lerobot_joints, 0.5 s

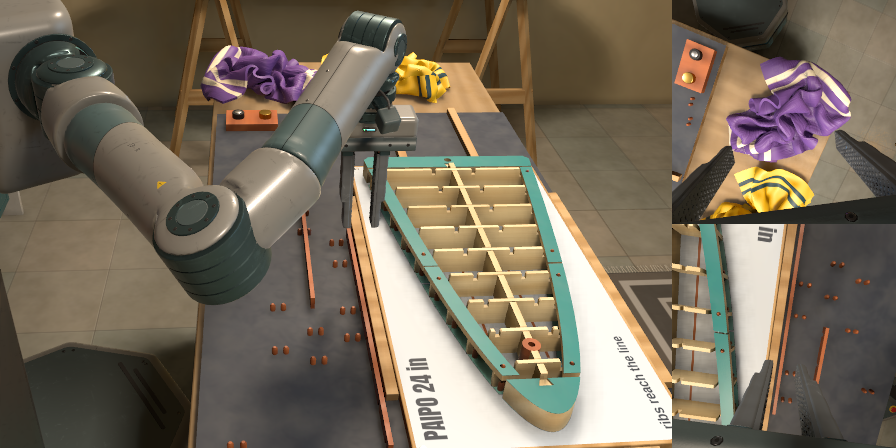R joints 91 96 -67 121 -77 110 148, 353 -554 1010, 0 0 -100, -86 50 0, 28. L joints 118 30 -99 84 -67 97 -126, 639 172 1105, 0 0 -100, 0 100 0, 128. Torso joints 618. Base. Camera -235 -1266 1620, 50 66 -56, 81 -58 4
{"right_j1.pos": 90.7, "right_j2.pos": 95.6, "right_j3.pos": -66.6, "right_j4.pos": 121.1, "right_j5.pos": -77.4, "right_j6.pos": 110.4, "right_j7.pos": 147.8, "right_grip.pos": 22, "left_j1.pos": 117.8, "left_j2.pos": 29.8, "left_j3.pos": -99.2, "left_j4.pos": 84.2, "left_j5.pos": -66.6, "left_j6.pos": 97.4, "left_j7.pos": -126.1, "left_grip.pos": 100, "t1.pos": 617.8, "forward.pos": 0.0, "left.pos": 0.0, "turn_left.pos": 0.0}

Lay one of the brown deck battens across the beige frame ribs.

{"right_j1.pos": 89.6, "right_j2.pos": 102.6, "right_j3.pos": -71.3, "right_j4.pos": 119.0, "right_j5.pos": -81.0, "right_j6.pos": 105.8, "right_j7.pos": 137.8, "right_grip.pos": 11, "left_j1.pos": 117.9, "left_j2.pos": 29.8, "left_j3.pos": -99.1, "left_j4.pos": 84.1, "left_j5.pos": -66.6, "left_j6.pos": 97.5, "left_j7.pos": -126.1, "left_grip.pos": 100, "t1.pos": 616.9, "forward.pos": -0.1, "left.pos": 0.0, "turn_left.pos": 0.0}
